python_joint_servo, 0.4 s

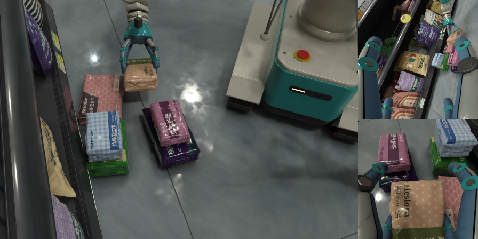R joints -7 33 3 68 140 -38 10, 290 -480 143, 74 33 -59, -9 -81 -57, 113, tips 0 -63 123, 63 0 123, 0 63 123, -64 0 123. L joints 62 61 -75 103 2 36 117, 421 72 416, -5 -100 -7, -96 6 -28, 126, tips 0 73 123, 73 0 123, 0 -73 123, -73 0 123. Torso joints 17. Camera 937 -217 835, -59 -12 -80, -29 95 8
right.servo_j([-0.129, 0.577, 0.058, 1.180, 2.436, -0.668, 0.173])
right.gripper.move(0.113)
right.move_thumb(0.000, -0.063, 0.123)
right.move_index(0.063, 0.000, 0.123)
right.move_middle(0.000, 0.063, 0.123)
right.move_ring(-0.064, 0.000, 0.123)
left.servo_j([1.076, 1.059, -1.314, 1.800, 0.030, 0.623, 2.045])
left.gripper.move(0.126)
left.move_thumb(0.000, 0.073, 0.123)
left.move_index(0.073, 0.000, 0.123)
left.move_middle(0.000, -0.073, 0.123)
left.move_ring(-0.073, 0.000, 0.123)
torso.move(0.017)

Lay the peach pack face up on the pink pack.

right.servo_j([-0.129, 0.577, 0.059, 1.179, 2.436, -0.669, 0.172])
right.gripper.move(0.109)
right.move_middle(0.000, 0.060, 0.124)
right.move_ring(-0.059, 0.000, 0.124)
